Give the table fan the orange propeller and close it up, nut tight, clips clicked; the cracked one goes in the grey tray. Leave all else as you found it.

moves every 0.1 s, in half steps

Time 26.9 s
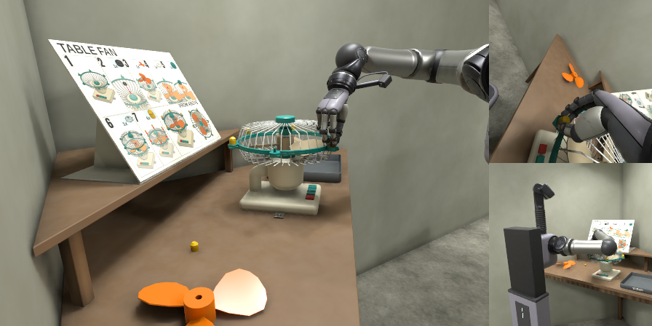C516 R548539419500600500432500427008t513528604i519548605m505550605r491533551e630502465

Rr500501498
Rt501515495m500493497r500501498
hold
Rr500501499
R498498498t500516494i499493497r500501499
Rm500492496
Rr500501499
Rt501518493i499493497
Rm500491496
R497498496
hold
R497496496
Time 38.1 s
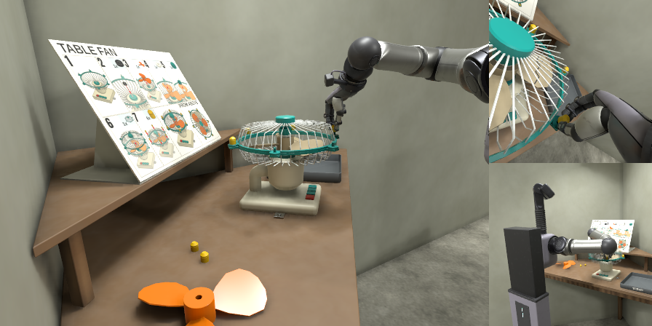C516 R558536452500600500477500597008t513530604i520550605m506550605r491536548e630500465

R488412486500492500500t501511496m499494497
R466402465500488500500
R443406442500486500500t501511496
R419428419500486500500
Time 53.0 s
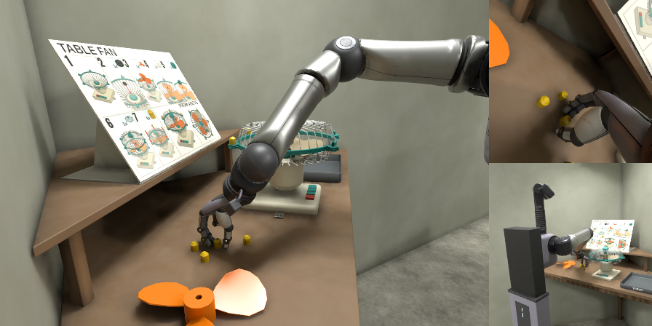C516 R482583389501600500415501553024t512521604i520557605m505558605r492534554e551496416

Ri500501500
R502482500500498502500
R502452500500492502500e511470519
R503416504500484500500e521448531
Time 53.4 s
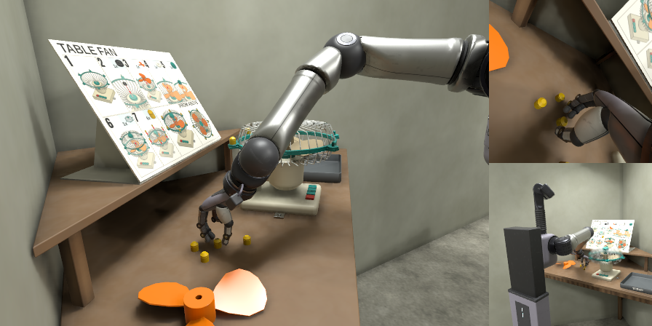C516 R482579389500600500414500551024t512521604i520558605m505558605r492534555e551494417

R503388510500472500500e533430546
R505374519500464500500e545424556
R509368531500460500500e554428565
R513370545500460500500
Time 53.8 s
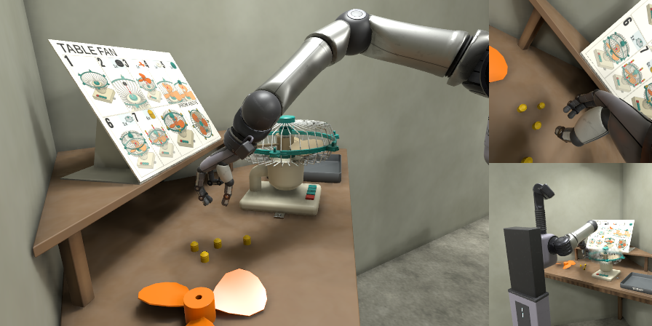C516 R483558393500600500406500533024t512521604i520558605m505558605r492534555e558483426

R517376558500460500500
R519382570500460500500
R520390580500460500500e577478577
R522398590500458500500e577496577
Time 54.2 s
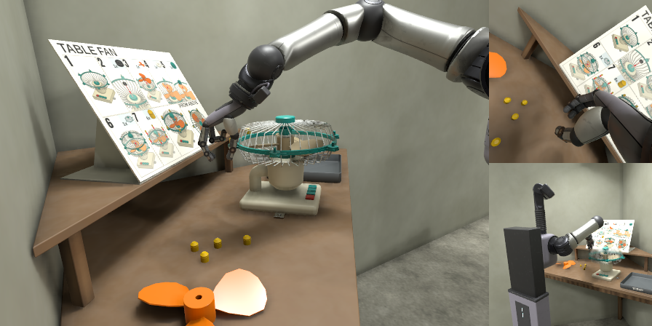C516 R485539405500600500400500510024t512521604i520558605m505558605r492534555e570474438

R525408597500458500500e574510574
R526418607502458500500e569522566
R527428613502458498500
R530438617502458498500
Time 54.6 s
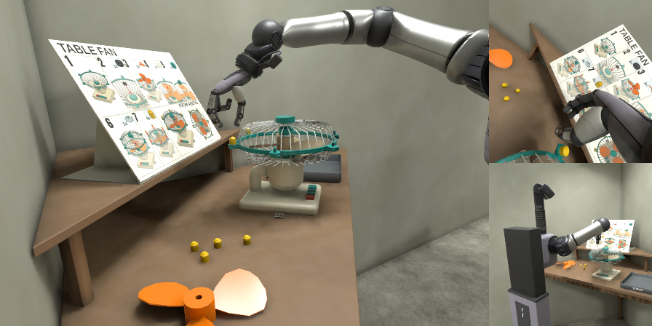C516 R490525424500600500401500486024t512521604i520558605m505558605r492534555e582477450

R531446621500458500500
R531456623500458500500
R531468627500458500500
R532486629502458500500
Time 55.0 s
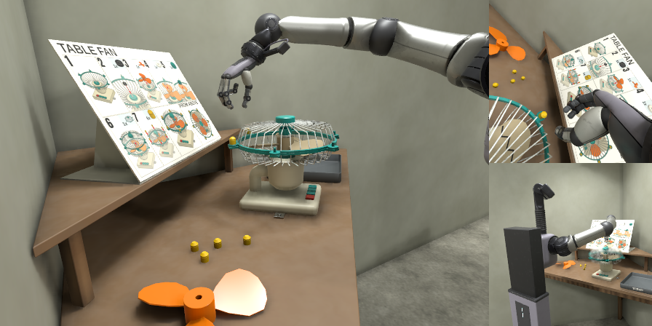C516 R495518445501600499407500462024t512521604i520558605m505558605r492534555e589482456

R532502629502458500500e491536507
R531528623502458500500e478540501
R526558607500458500500e467550495
R520580578500462500500
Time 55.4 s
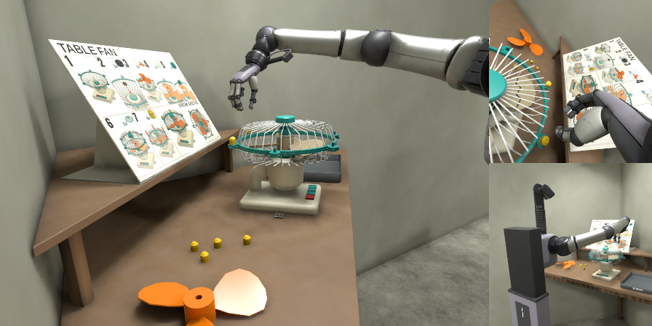C516 R500524466501600499419500441024t512521604i520558605m505558605r492534555e586489456

R511590545502470502500
R507582517502478502500
R503564504
R502542500
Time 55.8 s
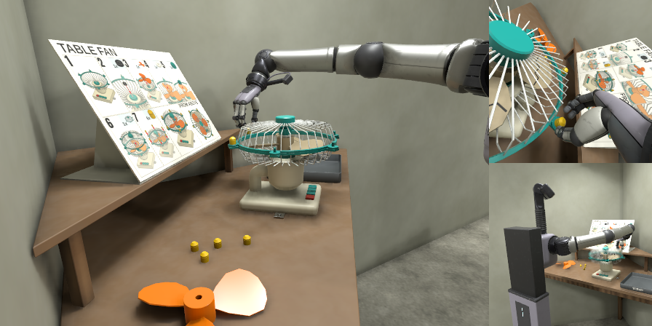C516 R501537470500600500427500432024t512521604i520558605m505558605r492534555e582496456

hold
hold
R502500498
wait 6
R501496496
hold
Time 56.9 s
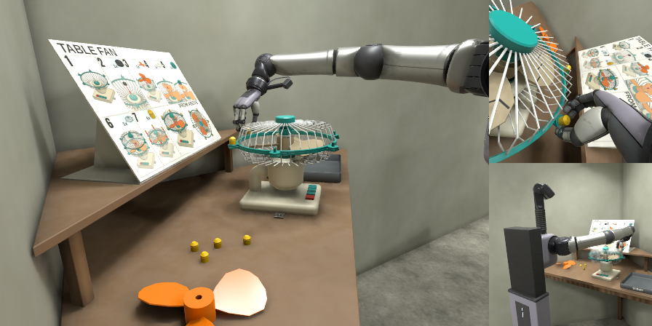C516 R501539470500600500427500432024t512521604i520558605m505558605r492534555e582497456

hold
R502496498
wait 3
Rt500508500i500493500m500493500
R500498498t500502500i500499500m500500501
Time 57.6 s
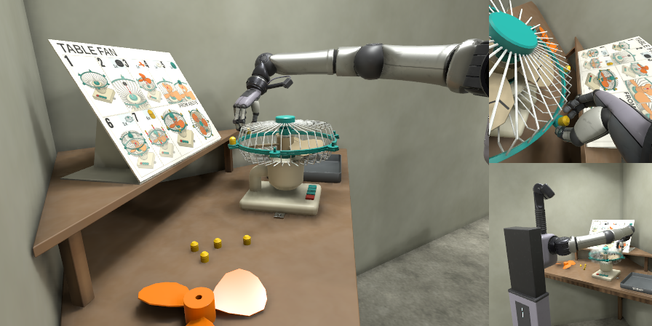C516 R501539470500600500427500432022t512523604i520557605m505556605r492534555e582497456

Rt501508498i499497499m500497499r500500499
Rt500504500i500496500m500495500r500500501
Rt500500501i500497500m500495500
Rt500496501i500497501m500496501r500500501
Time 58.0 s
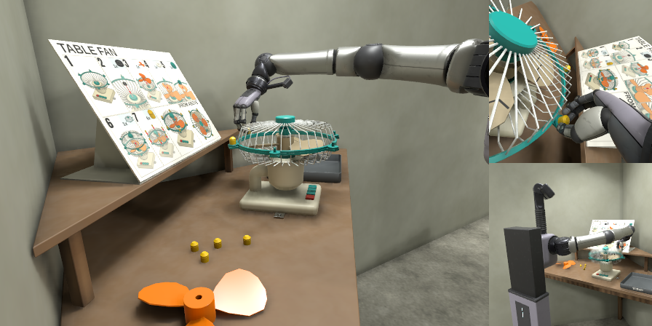C516 R501539470500600500427500432013t513527604i520552605m505551605r492534556e582497456

Ri500496500m501500500
Rm500501500
Rt501509498i500499499m500497498r500500499
Rt501517495i499497498m499493497r500500497
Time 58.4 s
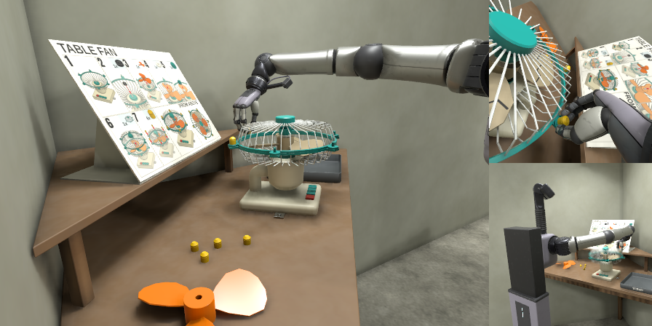C516 R500539470500600500427500432013t513525604i520550605m505551605r491534556e582497456

Rt502521493i498494497m499491496
Rt501513496i499496499m500494498
Ri499496499r500500498
Ri499495498m500493497r500500498
Rr500500498
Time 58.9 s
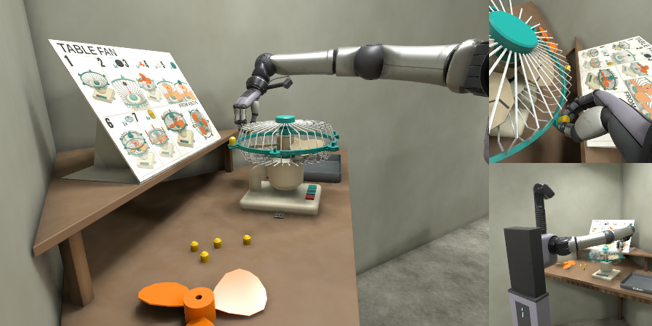C516 R500539470500600500427500432009t513528604i519549604m505549605r492534552e582497456

Rt501513496r500500498
R500496498r500500498
Rt501514495r500501498
Rr500501498
Rt501516494i499494498m499492496r500501498
R500488498t501517493m499491496
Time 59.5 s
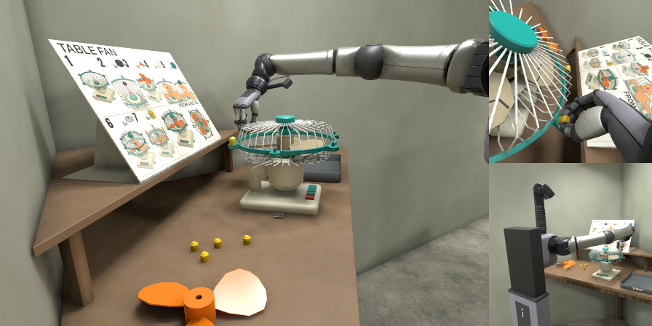C516 R501539470500600500427500432008t513529604i519549604m505549605r491535548e582497456

R500476498t501518493i499493498r500501499
R499450494500506500500m500491496
R500424488500514500500t500516494i499492497
R499410466500524500500
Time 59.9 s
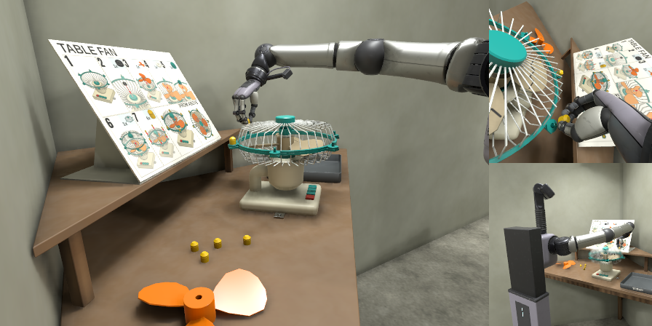C516 R500531469500600500424500435007t513530604i520549604m505549605r491536547e582494456

R497408438500532500500
R492424406500536500500e547460513
R488446382500538500500e538464508
R486472369500540500500e529470504
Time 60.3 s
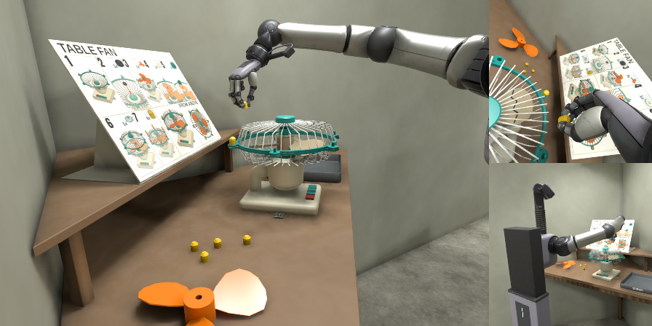C516 R499519457500600500414500450007t513530604i520549604m505549605r491536547e589486457

R487492364500540500500e518468497
R487510362498540500500e502468490
R487524362498540500500e489466481
R485536365498540500500e476464473
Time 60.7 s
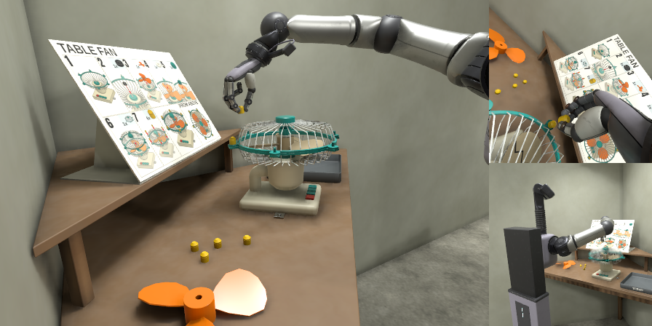C516 R496521431501600500403501474007t513530604i520549604m505549605r491536547e591481456

R486544369500540500500e462462465
R487554375500540500500
R488564378498540500500
R488572384498540502500
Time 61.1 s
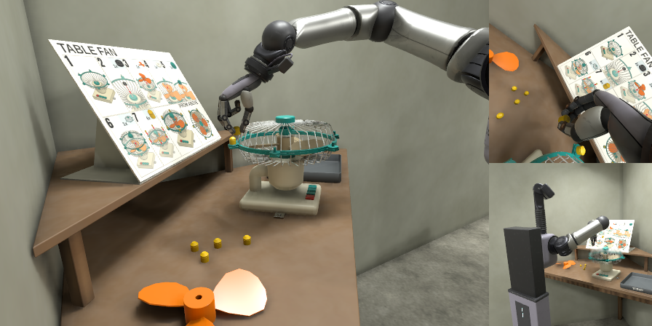C516 R494529413501600501400501494007t513530604i520549604m505549605r491536547e583474449

R489580390498540502500e427484430
R491590398500540500500e422500427
R492600406500540500500e418518424
R491608416500540500500e417532422
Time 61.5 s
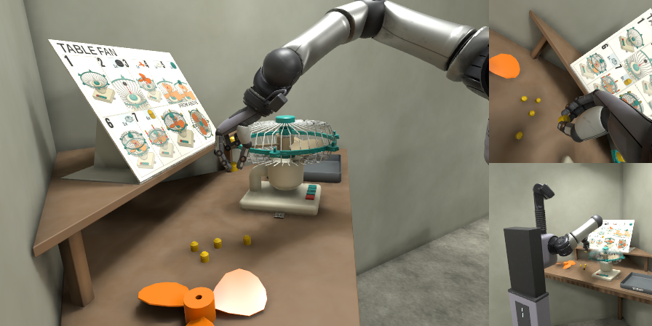C516 R492546394501600500402501520007t513530604i520549604m505549605r491536547e570473437

R493614428500540502500e421544423
R495622442498540502500e428558426
R497626454498540502500t499516494m500490495e435572431
R497622470498536502500e446576439
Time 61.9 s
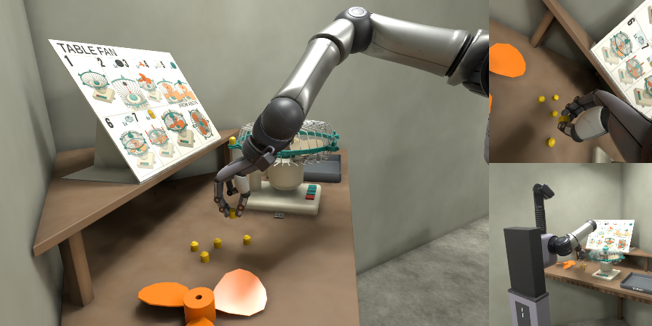C516 R491567384501600500409501542007t513530604i520549604m505549605r491536547e557482424

R499608482500530500500e461570453
R501584492500522500500e473558466
R501562496e483546478
R502538498t499513495i499495498m500492496
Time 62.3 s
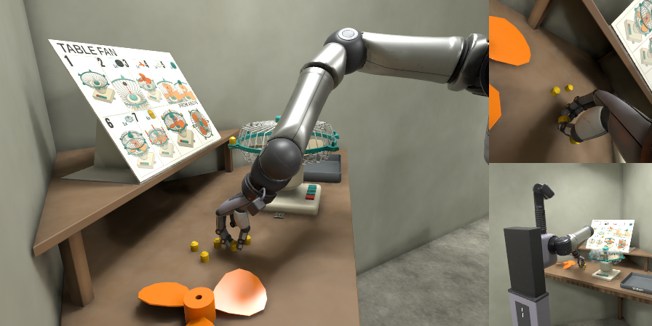C516 R491581383501600499415501553007t512529604i520549604m505549605r491536547e552492417

Rt499510497i499496499m500493497
hold
hold
hold
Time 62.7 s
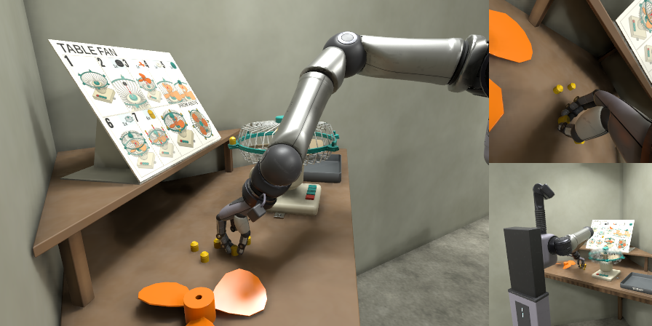C516 R491583383501600499415501553008t511528604i520549604m506549605r491536547e551494417

hold
Rt501512496
R500500502
hold
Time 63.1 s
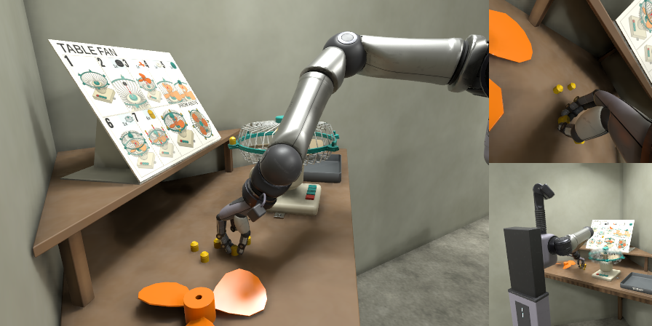C516 R491583383501600499415501553008t512529604i520549604m506549605r491536547e551494417

hold
hold
Rt501511497
Rt500505498i500498499m500496498
Rt499500500i500501500m500501500
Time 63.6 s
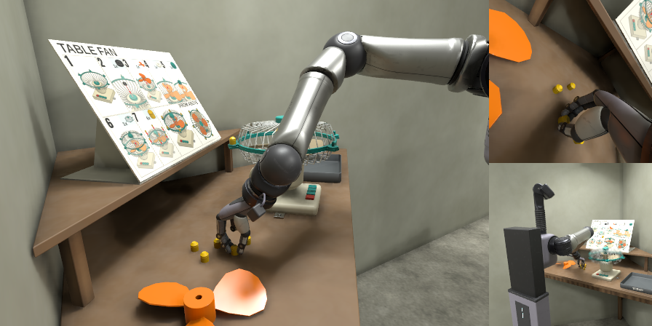C516 R491583383501600499415501553009t512528604i520549604m506549605r491536547e551494417

Rt500499500i500502500m500502500
Rt500498500i500503500m500503500
Rt500496500i500504500m500504500
Rt500494500i500507500m500507500r500499502
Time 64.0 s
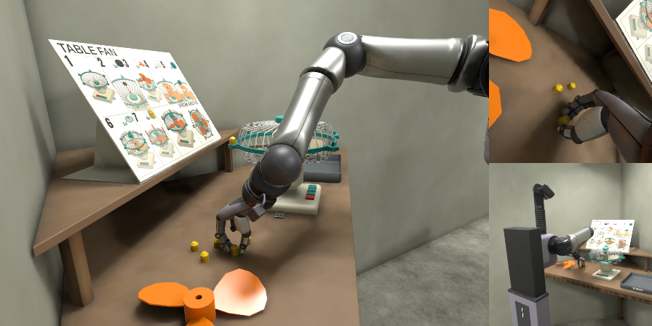C516 R491583383501600499415501553016t512525604i520553604m506554605r491536547e551494417

Ri500505501r500499504
Rt501497500r500499504
Ri500501500r500499505
Ri500501500r500499504
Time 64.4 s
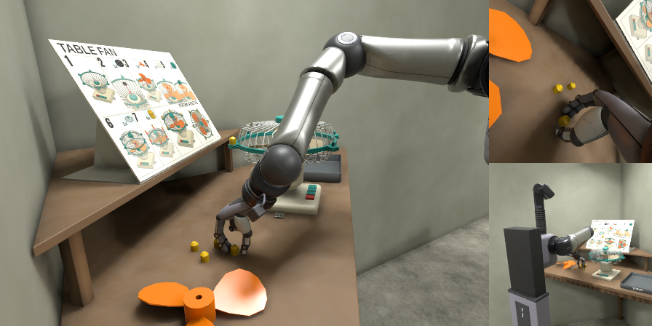C516 R491583383501600499415501553024t512521604i520557605m506558605r492534552e551494417

Rr500499503
R502496498r500500502
R502478500500504502500
R502450500500508500500
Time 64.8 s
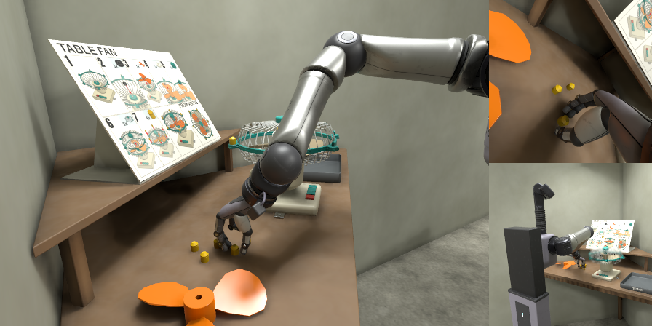C516 R491581383500600499416501554025t512521604i520558605m506558605r492534555e551494417

R501416508500516500500
R501388520502524500500e521440517
R501376536502530500500
R500376553502534500500
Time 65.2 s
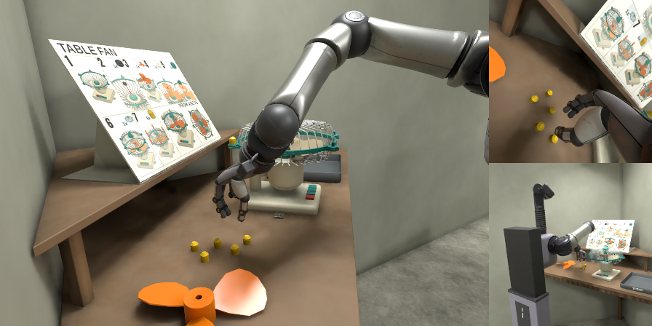C516 R491564387500600500424500565025t513521604i520558605m506558605r492534555e555484419

R500380567500536500500
R502386577500536500500e538450535
R501392587500536500500e540458538
R500400593500534500500e538466537
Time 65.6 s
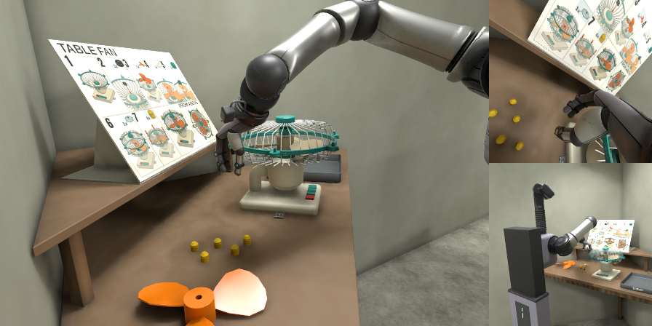C516 R491545400500600500439500579025t513521604i520558605m506558605r492534555e561475425

R499406601500534500500e537470533
R500412607500536500500e535476531
R501424613502536498500e531484530
R502434617502536498500e524490527
